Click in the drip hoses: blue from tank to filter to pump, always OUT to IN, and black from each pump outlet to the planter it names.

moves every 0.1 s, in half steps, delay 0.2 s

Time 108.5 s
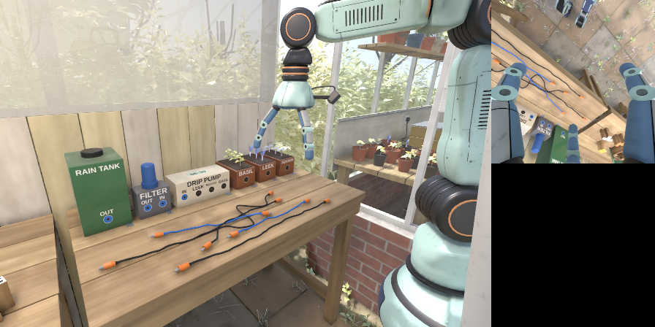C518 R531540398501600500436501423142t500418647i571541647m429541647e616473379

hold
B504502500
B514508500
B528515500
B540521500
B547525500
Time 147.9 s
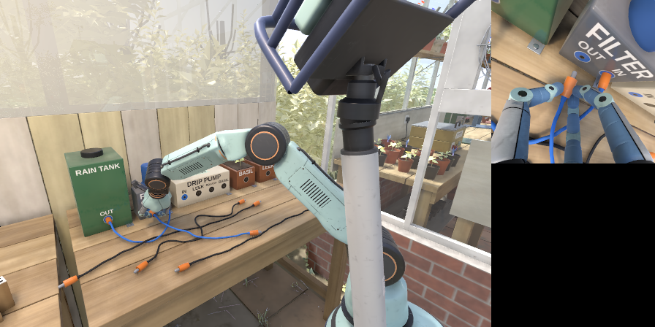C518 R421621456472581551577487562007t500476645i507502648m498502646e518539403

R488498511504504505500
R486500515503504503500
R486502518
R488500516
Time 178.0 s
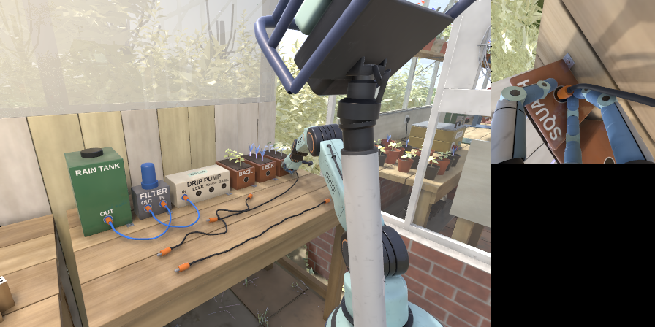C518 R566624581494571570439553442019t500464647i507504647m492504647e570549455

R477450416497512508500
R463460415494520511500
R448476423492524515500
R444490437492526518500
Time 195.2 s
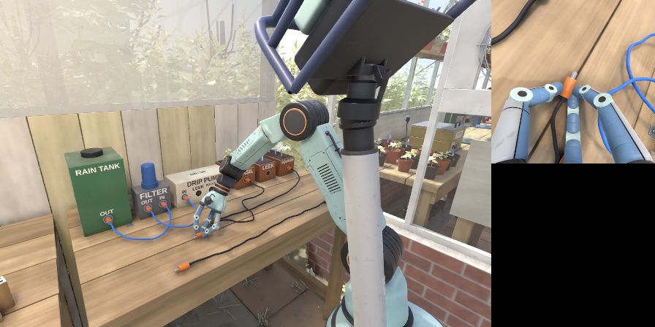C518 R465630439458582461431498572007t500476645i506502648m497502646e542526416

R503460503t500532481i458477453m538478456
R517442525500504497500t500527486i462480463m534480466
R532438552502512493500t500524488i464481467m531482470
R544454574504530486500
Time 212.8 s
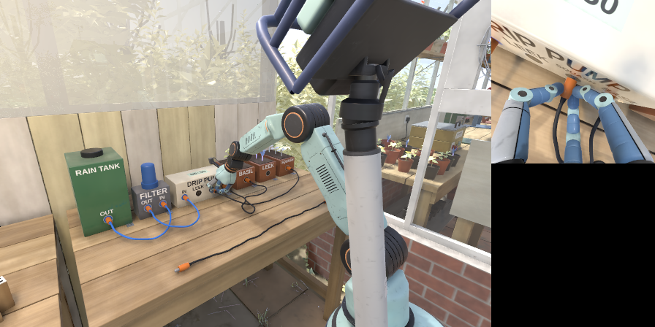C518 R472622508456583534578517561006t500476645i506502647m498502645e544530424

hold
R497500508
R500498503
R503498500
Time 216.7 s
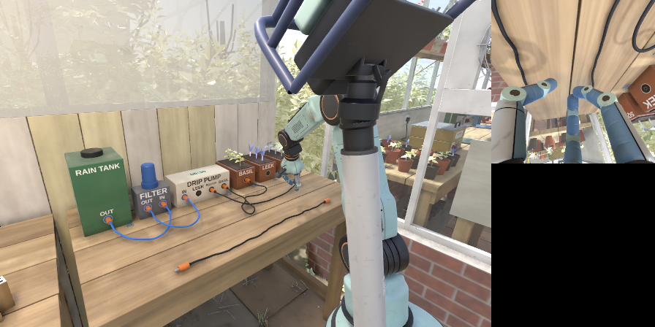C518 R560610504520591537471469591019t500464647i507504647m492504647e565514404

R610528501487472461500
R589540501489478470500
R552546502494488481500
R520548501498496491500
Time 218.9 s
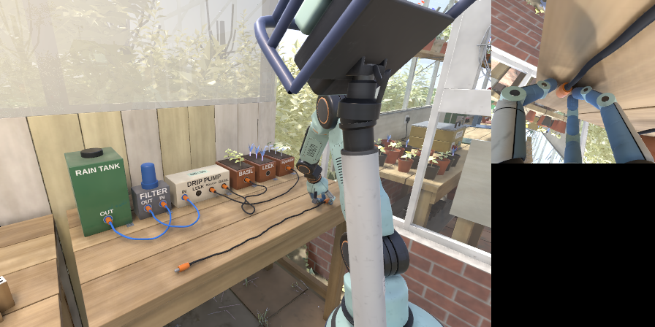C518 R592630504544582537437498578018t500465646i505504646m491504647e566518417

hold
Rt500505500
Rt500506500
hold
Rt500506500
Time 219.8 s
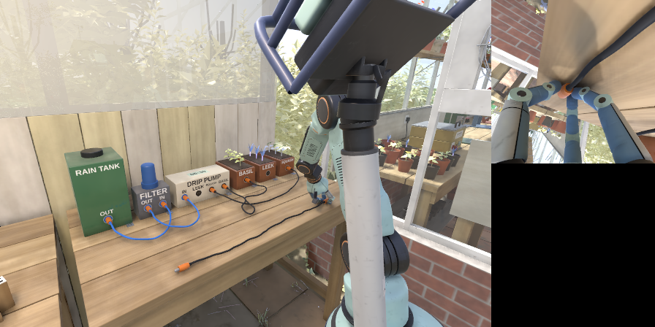C518 R592630504544582537438499578012t500471647i504503647m492503648e566518417

Rt500538477i460477451m544477449
Rt500536478i461477453m543478451
R498500501
R498484501
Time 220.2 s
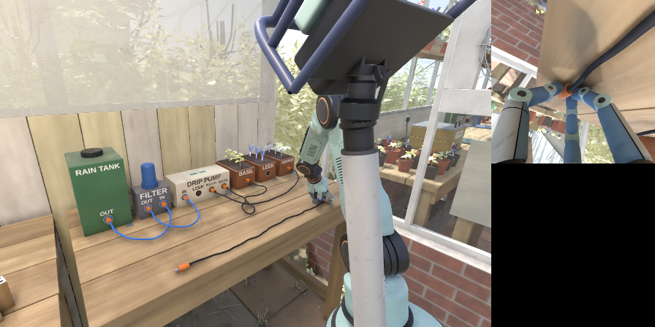C518 R593630504544582537437499578007t500475645i502502646m493501647e566518417

R498462504498498501500
R488444513494488502500t500530484i465479462m539480460
R473440524491476505500t500525488i469482470m534483468
R459454539488464508500
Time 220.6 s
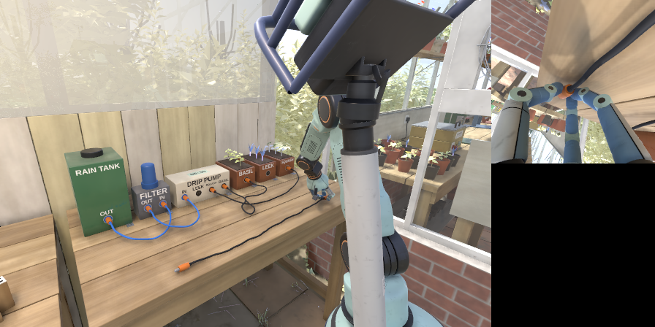C518 R592625505543583537436499577007t500475645i503502646m493501647e566517415

R452472548487458509500
R449486551487452509500
R452492545488450511500t500529485i466480465m538481463
R455494542492450509500t500532482i464478459m540480457
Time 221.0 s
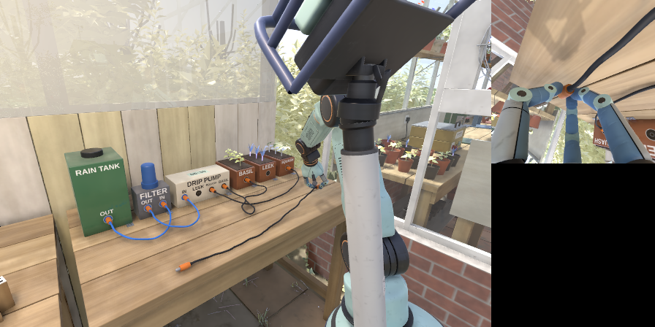C518 R582616514527588538418501557008t500475645i503502646m493501647e567516413

R455496545495448510500t500535479i461477453m542478451
R453496544498446510500
R453498544501444510500
R453498547504442510500
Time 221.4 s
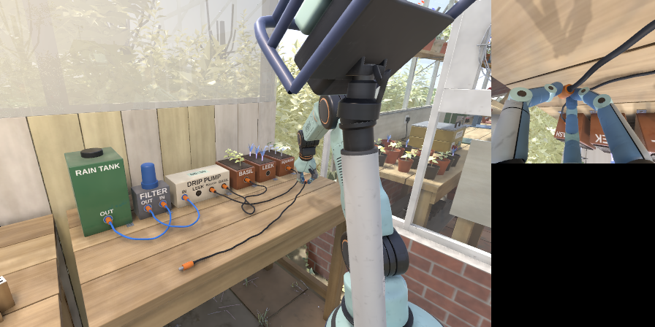C518 R571615523506592539403497522007t500475645i502502646m493501647e567519419

R452500548506442510500
R446504553512440511500
R442510559516440512500
R445524562518444511500
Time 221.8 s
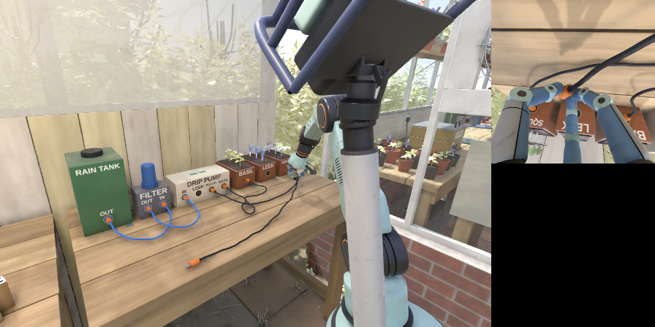C518 R559615534481590539403489479007t500475645i502502646m493501647e569523427

R445534565519450510500
R454538554515466508500
R468536536510482505500
R482526522
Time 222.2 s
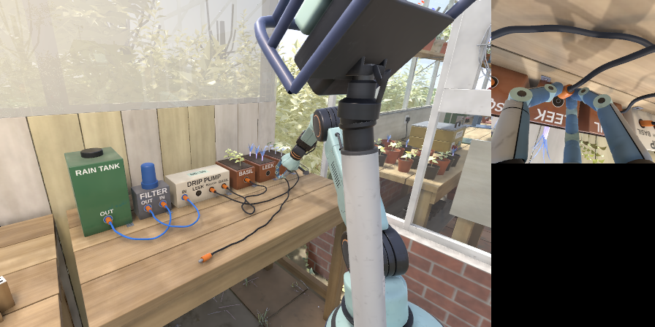C518 R547620547459583539419487442007t500475645i502502646m493501647e570533440

R491514514t500532481i463478457m541479455
R495506507t500527486i468480466m537482464
Rt500525488i470482470m535483468
hold
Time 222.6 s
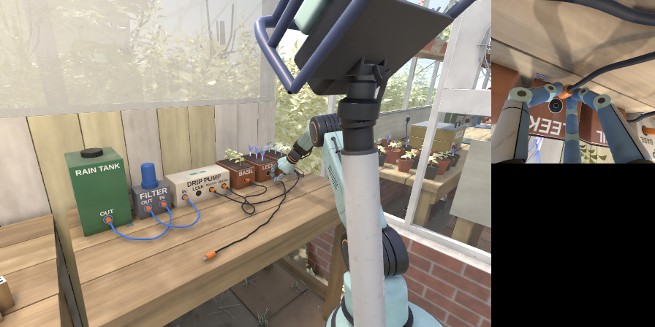C518 R543625552456581539422488438007t500475645i502502646m493501647e569539447

Rt500525488
hold
R498500501
R494492505501494502500
R491486511503488503500
R488486516504490502500
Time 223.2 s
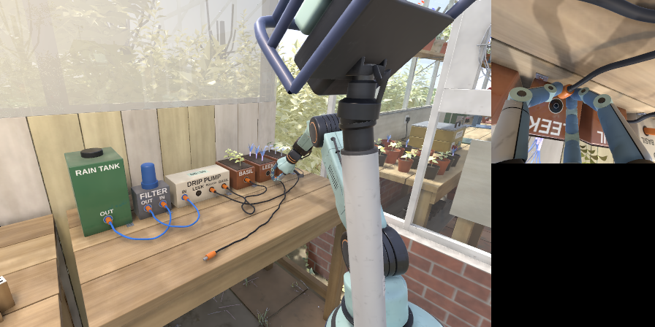C518 R542624552455581538423488437008t500475645i502502646m493501647e569539447

R486488518
R486492515501498502500
R489496512
R491500511
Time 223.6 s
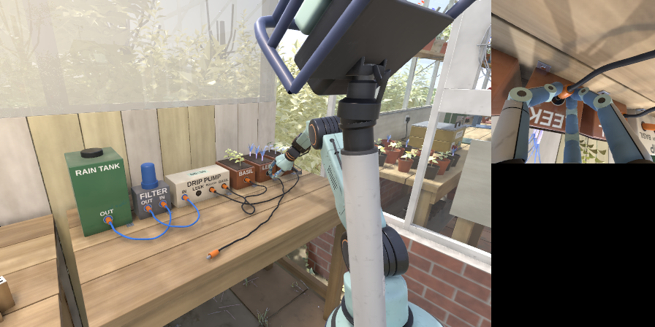C518 R539622555453580538426488433008t500475645i502502646m493501647e569541449

R492500509
R492500509
R494500511
R494500511t500528485i466480465m538481463
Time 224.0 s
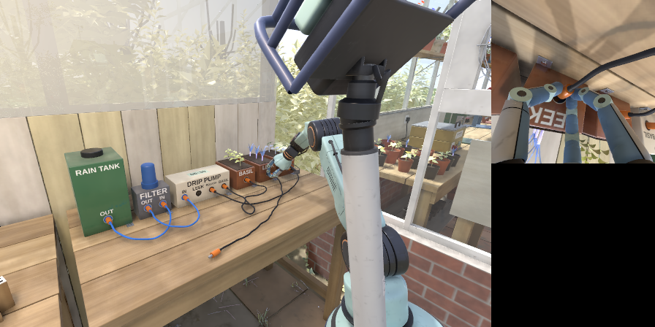C518 R537622557452579538427488433008t500475645i503502646m493501647e569544451

Rt500532482i463478459m540479457
Rt500534479i461477453m542478451
hold
hold
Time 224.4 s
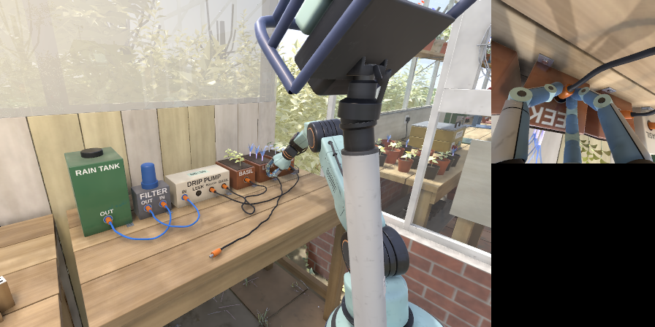C518 R537621558452580538427488433007t500475645i503502646m493501647e569544452

R495502507503500497500t500534480
R491502511505500496500
R489502512508500491500
R486504512511500488500
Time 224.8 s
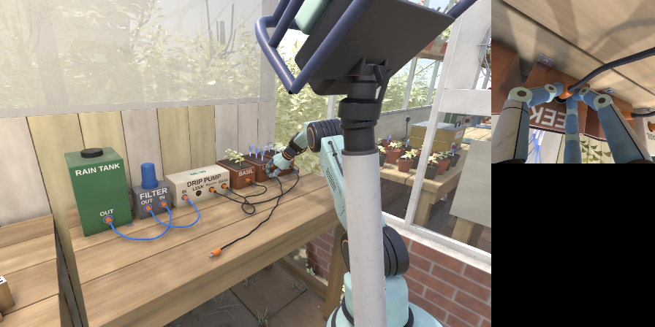C518 R537622559454580539426490433007t500476645i503502646m494502647e568544451

R485504513515500484500
R483504515517500480500
R486504512516500478500
R486506512517498480500
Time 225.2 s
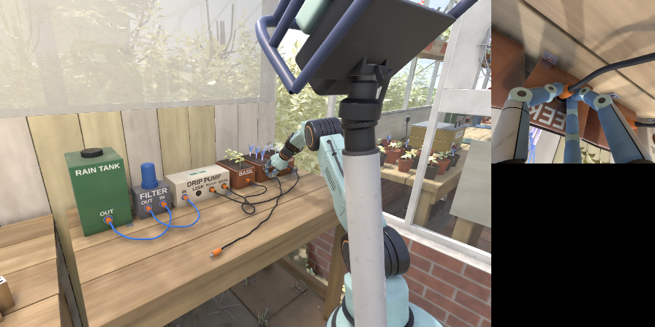C518 R536622559462581545426502433007t500476645i503503646m494502647e566543450

R488504511512498487500
R489504512
hold
hold
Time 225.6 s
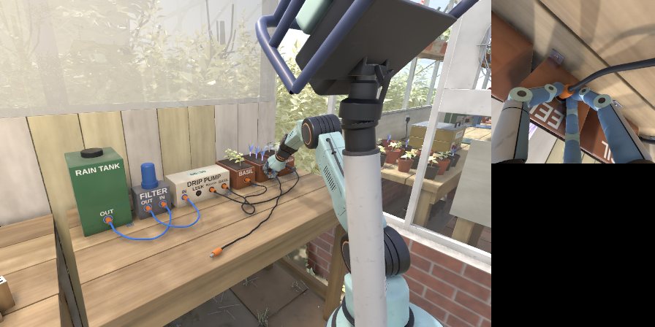C518 R536622559471580552427517434007t500476645i503502646m494501647e563540446

R494502508
R498502501
R500502497
R503500495
hold
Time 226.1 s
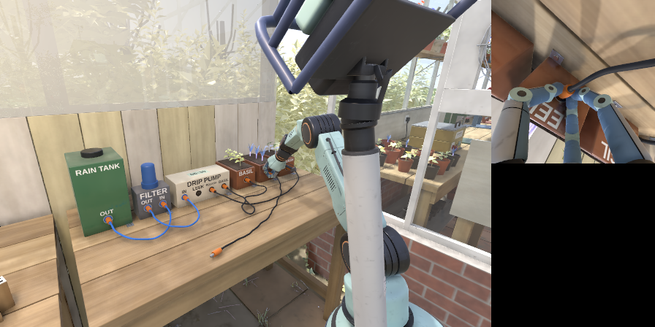C518 R536622559471580552427517434007t500475645i502502646m494501647e563539446

hold
Rt500517492i473484475m531485473
Rt500484500i505502501m500503500
Rt500478499
Rt500479498m501503499
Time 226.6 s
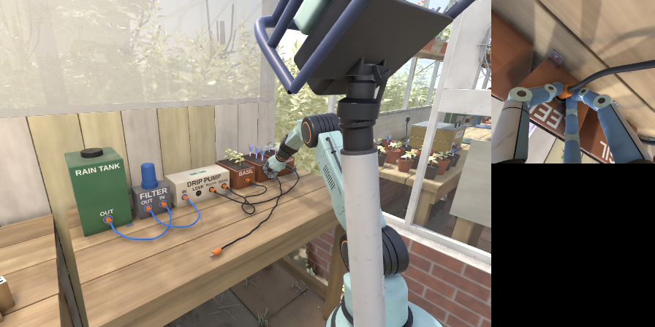C518 R536622559471580553428518433007t500475645i502502646m493501647e563539445

Rt500495500
Rt500507502
Rt500510503
hold
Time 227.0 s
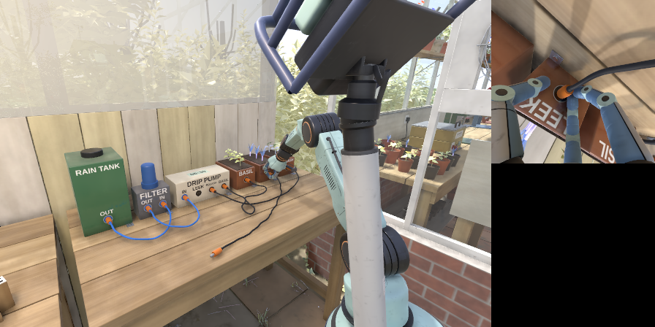C518 R536622558471580553428518433026t500454644i507504647m493504647e563538445

hold
hold
hold
R501484486
R501464467498500501500
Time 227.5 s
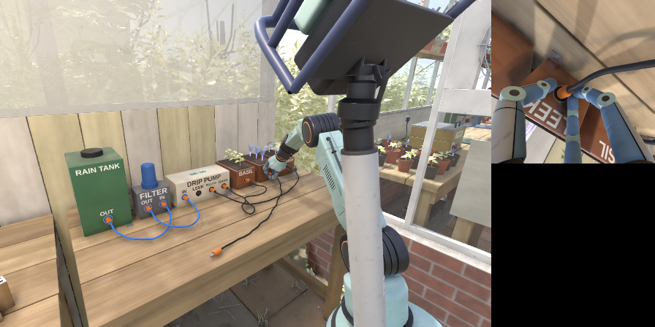C518 R536622558471580553428518433019t500464647i508504647m493504647e563538445

R502444442495504504500
R502438421490508506500
R486452400481512509500
R468474385474518513500
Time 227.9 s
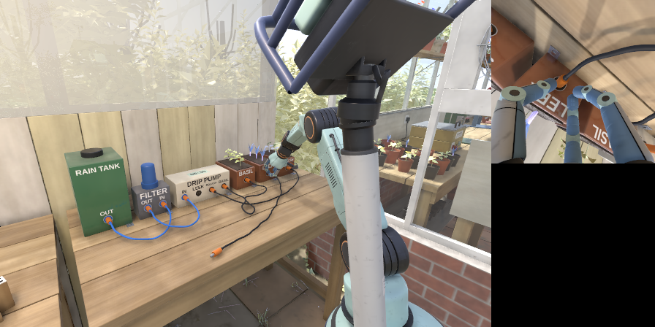C518 R537613549470580552426515435019t500464647i508504647m493504647e564529434

R452490382468522515500
R447498382464524516500
R446502385459528514500
R445502383457532514500
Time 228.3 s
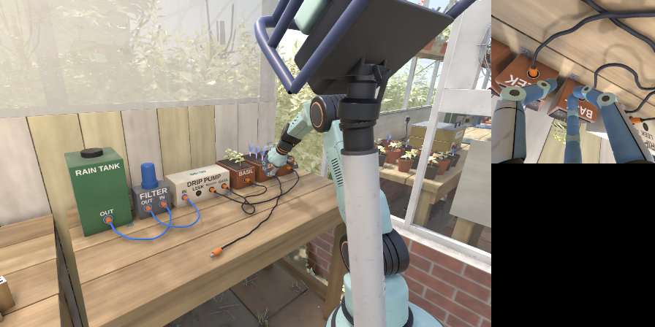C518 R529608525469586540417495445019t500464647i508504647m493504647e563519418

R444504382454534514500
R444504382452534513500
R444502384451536511500
R445504383450538510500
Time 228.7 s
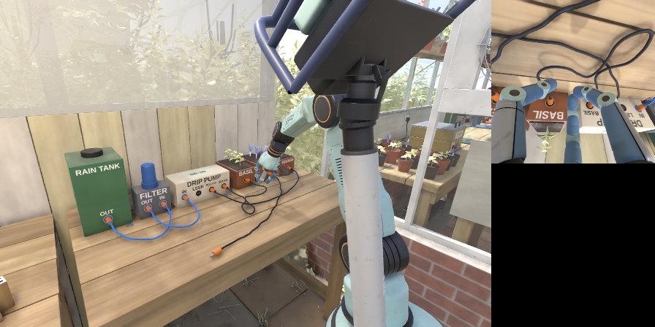C518 R518609499467592520408473472019t500464647i508504647m493504647e562516408

R445504383449538505500
R442504383449536502500
R442504383450534501500
R445504383452534500500
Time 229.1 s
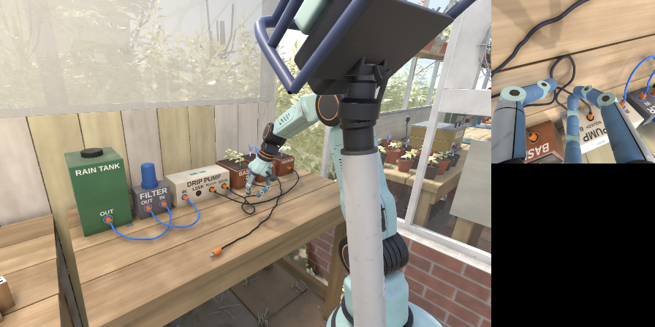C518 R507609476465594499406465506019t500464647i508504647m493504647e562514404

R445502383455532497500
R444504384456530496500
R444506384459526493500
R445510383462524493500
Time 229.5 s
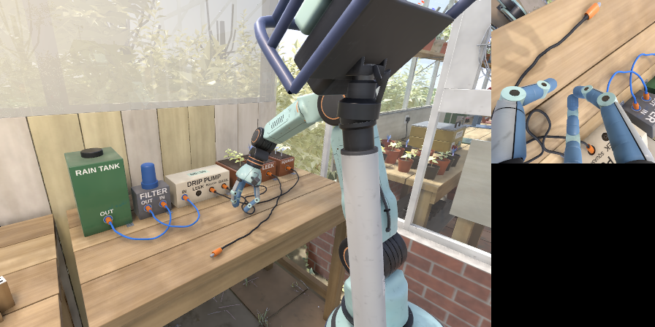C518 R496609450463590477412474540019t500464647i508504647m493504647e563513399

R450522395468520494500
R456538411475516496500
R474548446485508498500
R490550480493504498500
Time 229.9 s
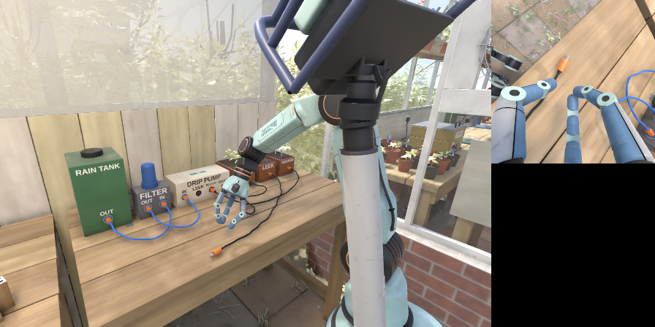C518 R485612425462584461420492560019t500464647i508504647m493504647e562513398

R497538497
R500524500
hold
R500502500
